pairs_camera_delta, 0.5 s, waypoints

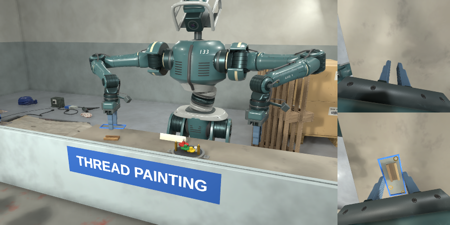R -264 59 1282, -1 96 29, -11 29 -95, 49. L 326 102 1003, 2 96 28, -53 25 -81, 18. Base. Camera 492, 0 -96 -28

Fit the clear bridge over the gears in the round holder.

R: position x=+166 y=+4 z=-80 rotation rx=+0.1 ry=+6.9 rz=+2.0 grip=-7 | L: position x=+0 y=+0 z=+0 | base forward=+0 left=+0 turn_left=+0.0
